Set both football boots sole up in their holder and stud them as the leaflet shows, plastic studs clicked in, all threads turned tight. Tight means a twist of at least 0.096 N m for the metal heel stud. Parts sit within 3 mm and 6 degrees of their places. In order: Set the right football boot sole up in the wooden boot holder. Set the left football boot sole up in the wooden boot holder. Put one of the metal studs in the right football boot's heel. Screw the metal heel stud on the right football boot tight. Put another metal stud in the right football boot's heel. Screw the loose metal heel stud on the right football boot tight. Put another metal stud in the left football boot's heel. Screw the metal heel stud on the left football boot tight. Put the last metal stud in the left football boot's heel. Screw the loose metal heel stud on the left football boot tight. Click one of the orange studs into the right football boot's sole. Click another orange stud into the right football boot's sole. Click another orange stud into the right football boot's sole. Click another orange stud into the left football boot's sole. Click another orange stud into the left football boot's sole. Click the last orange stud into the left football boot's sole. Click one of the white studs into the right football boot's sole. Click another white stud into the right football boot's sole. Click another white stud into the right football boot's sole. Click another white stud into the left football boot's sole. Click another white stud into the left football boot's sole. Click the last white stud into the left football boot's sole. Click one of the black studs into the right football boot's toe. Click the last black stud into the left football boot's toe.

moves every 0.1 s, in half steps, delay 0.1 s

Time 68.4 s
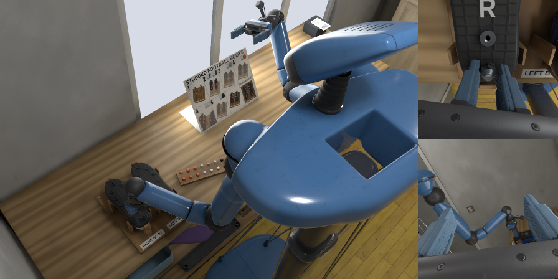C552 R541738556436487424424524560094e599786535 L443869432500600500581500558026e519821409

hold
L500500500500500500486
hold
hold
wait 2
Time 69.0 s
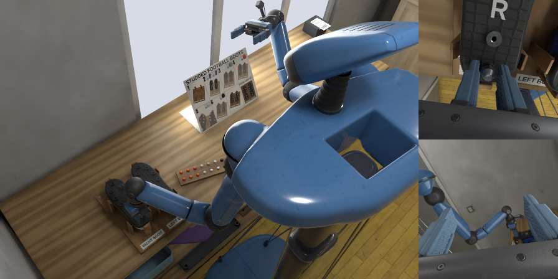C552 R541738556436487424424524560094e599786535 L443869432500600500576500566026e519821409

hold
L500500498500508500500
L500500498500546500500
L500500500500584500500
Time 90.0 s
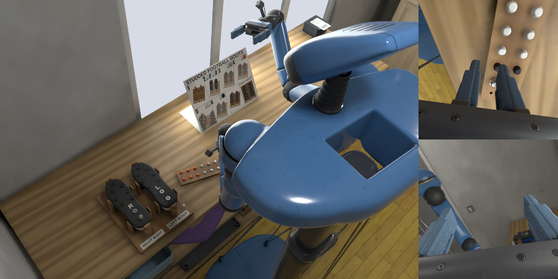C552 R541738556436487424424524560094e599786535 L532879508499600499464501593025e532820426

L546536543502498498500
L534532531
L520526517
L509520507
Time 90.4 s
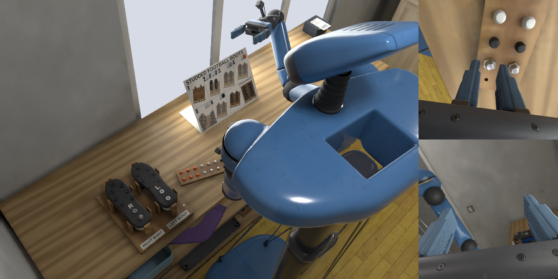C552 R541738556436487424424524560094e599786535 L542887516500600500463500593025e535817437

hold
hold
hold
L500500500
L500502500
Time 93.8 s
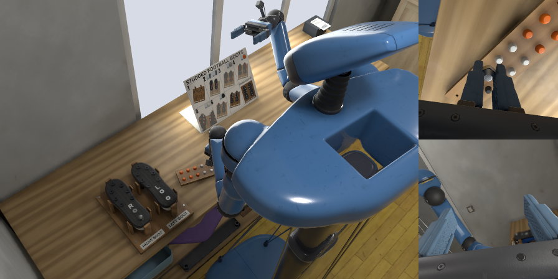C552 R541738556436487424424524560094e599786535 L519875500500600500415500553017e531821421

L456480467500464500500
L457482465500464500500
L455480465500464500500
L455480465500462502500
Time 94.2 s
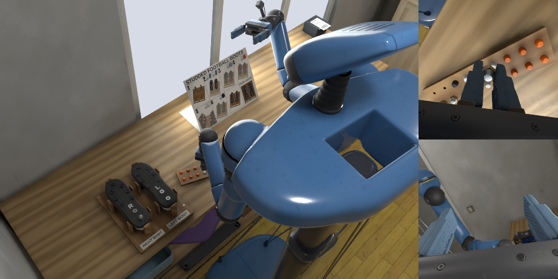C552 R541738556436487424424524560094e599786535 L509871493500600500404500528017e530822416

L456480467498462502500
L456480467498464500500
L454482467500464500500
L454482467500464500500
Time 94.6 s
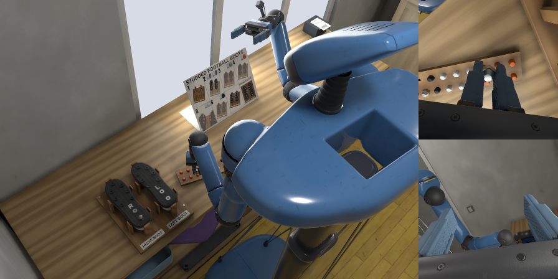C552 R541738556436487424424524560094e599786535 L499866485500600500400500499017e529822413

L457480465500464500500
L456480467500462502500
L454482467498462502500
L454484467498464500500
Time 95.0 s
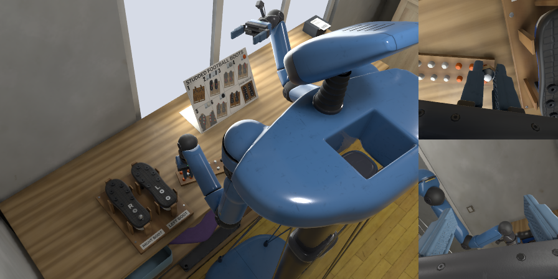C552 R541738556436487424424524560094e599786535 L489862478500600500405500470017e529822411

L456488467500464500500
L456492467500464502500
L455496465500464502500
L455498465500464500500
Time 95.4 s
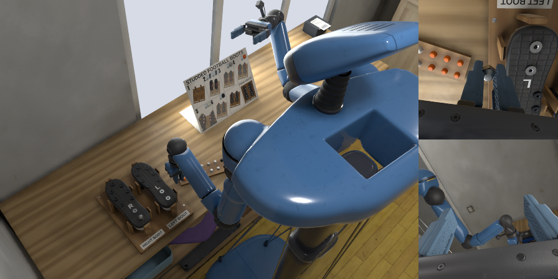C552 R541738556436487424424524560094e599786535 L479860470500600500417500445017e528822411

L454498467500462500500
L454498467498462502500
L456498467498464502500
L456498467500464500500
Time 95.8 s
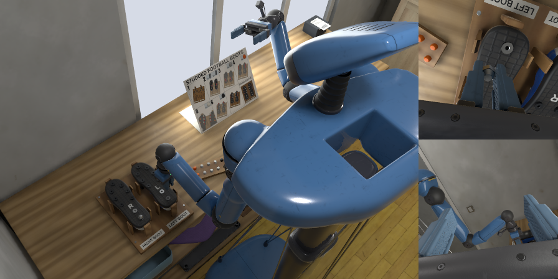C552 R541738556436487424424524560094e599786535 L468860463500600500436500423017e526822411

L457498465500464500500
L455498465500464500500
L454498467500464500500
L456500467500462502500
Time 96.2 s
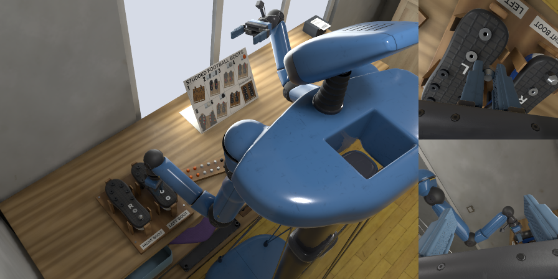C552 R541738556436487424424524560094e599786535 L458859455501600500460501408017e522822412

L456500467500462502500
L454498467500464500500
L454498467498464500500
L454498467498464502500
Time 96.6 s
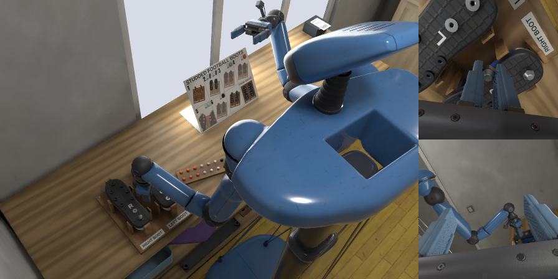C552 R541738556436487424424524560094e599786535 L448859448501600500488500401017e518821413

L458502468500466502500
L464510470500468500500
L471518478500474500500
L478522485500482500500
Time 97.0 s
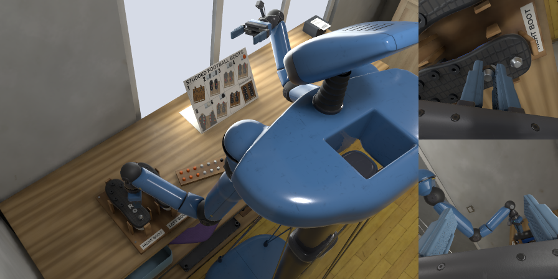C552 R541738556436487424424524560094e599786535 L439861442501600500513500401017e512820413

L488524488500490500500
L495522495500496502500
L498514498500484502500
L500506500500458500500
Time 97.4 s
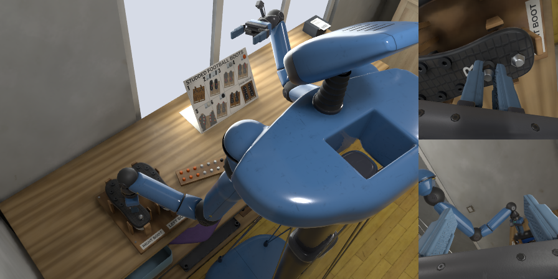C552 R541738556436487424424524560094e599786535 L437866440500600500522500402017e511819413

L502500500500456500500
L500498500500478500500
hold
hold
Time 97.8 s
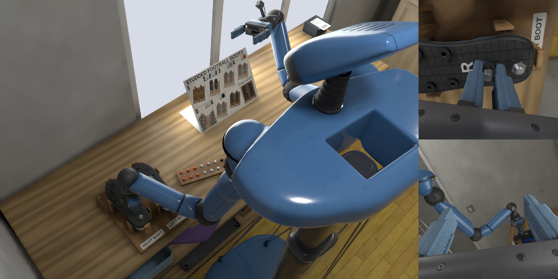C552 R541738556436487424424524560094e599786535 L436866440500600500544500410017e511819413

hold
L500506498
L500514498
L500514498
L500510500500508500500
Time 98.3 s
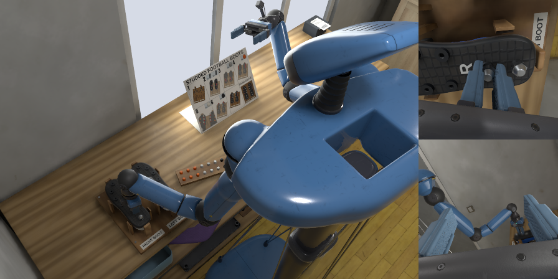C552 R541738556436487424424524560094e599786535 L436868440500600500544500410017e511819413

L500506500500542500500
L500504500500580500500
L500504500500598500500
L500504500500600500500
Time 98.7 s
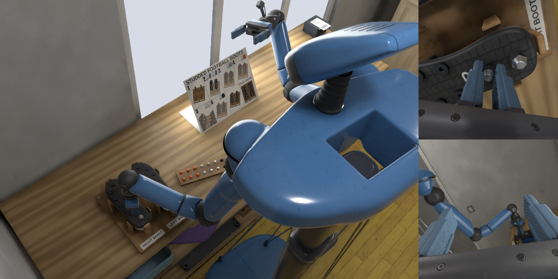C552 R541738556436487424424524560094e599786535 L436869439500600500504500400017e511819412

L500504500500600500500
L500504502500602500500
L500504502500602500500
L500504502500602500500
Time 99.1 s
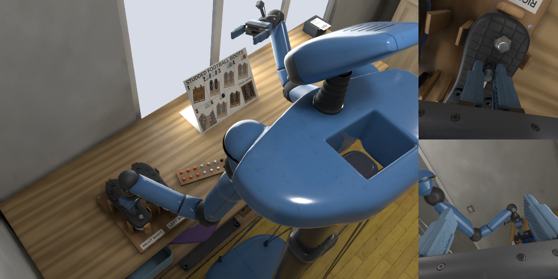C552 R541738556436487424424524560094e599786535 L436869439500600500434500425017e511819412

L500504502500602498500
L500504502500600498500
L500504502500600500500
L502504502500602500500
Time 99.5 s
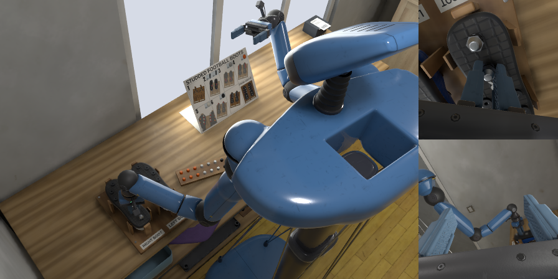C552 R541738556436487424424524560094e599786535 L436869439500600500400500492017e511819412

L502504502500602500500
L502504502500602500500
L502504502500600500500
L502504502500600498500
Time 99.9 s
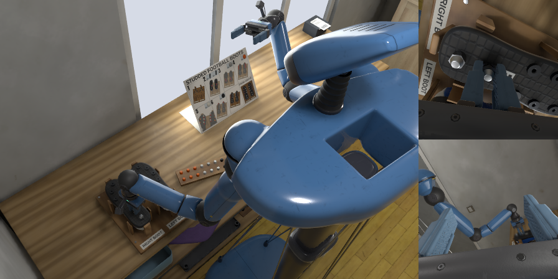C552 R541738556436487424424524560094e599786535 L436869439499600500423500564017e511819412

L502504502500602498500
L502504500500594500510
L502504500500558500509
L502504500500522500500
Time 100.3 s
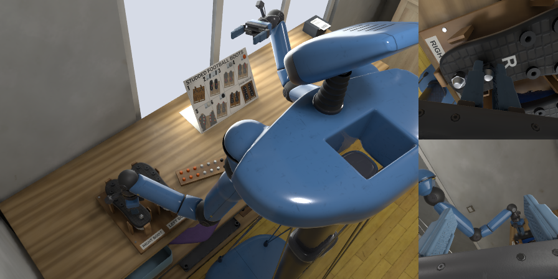C552 R541738556436487424424524560094e599786535 L436869440499600500482500598017e511819412

hold
hold
hold
L500498500500492500500
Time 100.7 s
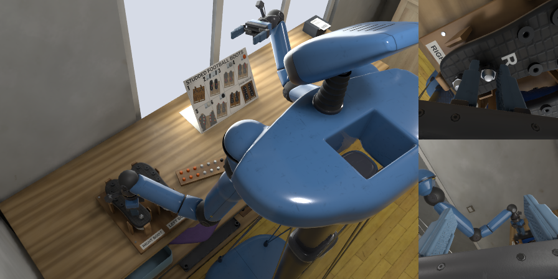C552 R541738556436487424424524560094e599786535 L436870440499600500487500599026e511820412

L500498500500454500500
L500498500500416500500
L500500500500400500500
L500500498500396500500
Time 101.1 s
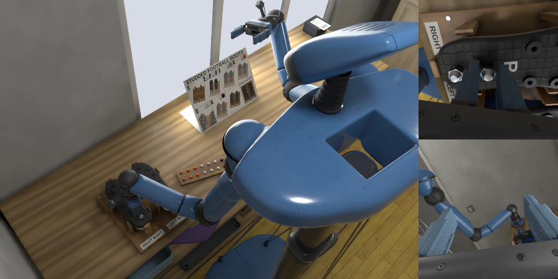C552 R541738556436487424424524560094e599786535 L436869440500600500446500584026e511820412

L500500498500396500500
L500500500500396500500
L500498500500394500500
L500498500500394500500
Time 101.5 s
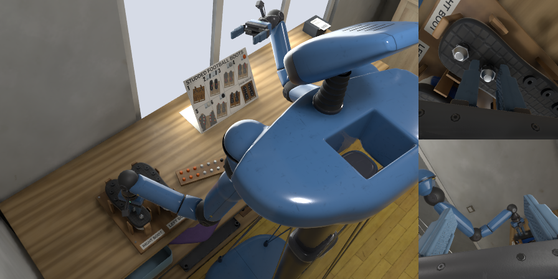C552 R541738556436487424424524560094e599786535 L436869439500600500402500519026e511819412

L500500500500396500500
L502500500500396500500
L502500500500396500500
L500500500500396500500
